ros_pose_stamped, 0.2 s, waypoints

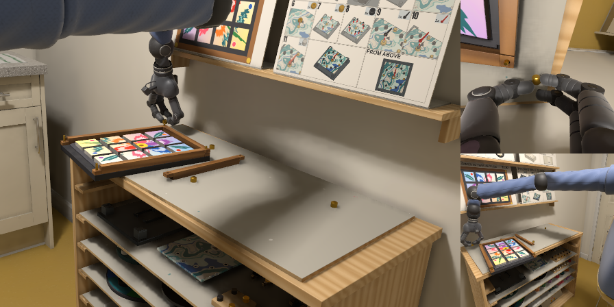R 980 119 43, 26 10 -96, 20 97 16, 5, tips 0 -17 159, 15 14 161, -15 8 159. Base. Camera -245 -902 493, 80 50 -33, 55 -83 7
pose: {position: {x: 0.9797, y: 0.1193, z: 0.0430}, orientation: {x: 0.112, y: 0.984, z: 0.067, w: 0.125}}
gripper: {position: 0.0053}
thumb: {thumb_x: 0.0000, thumb_y: -0.0167, thumb_z: 0.1585}
index: {index_x: 0.0152, index_y: 0.0138, index_z: 0.1608}
middle: {middle_x: -0.0152, middle_y: 0.0083, middle_z: 0.1587}
base: {forward: 0.0000, left: 0.0000, turn_left: 0.000}

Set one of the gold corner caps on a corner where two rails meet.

pose: {position: {x: 0.9510, y: 0.0963, z: 0.0672}, orientation: {x: 0.111, y: 0.984, z: 0.066, w: 0.122}}
gripper: {position: 0.0000}
thumb: {thumb_x: 0.0000, thumb_y: -0.0143, thumb_z: 0.1570}
index: {index_x: 0.0152, index_y: 0.0102, index_z: 0.1590}
middle: {middle_x: -0.0152, middle_y: 0.0080, middle_z: 0.1585}
base: {forward: 0.0000, left: 0.0000, turn_left: 0.001}
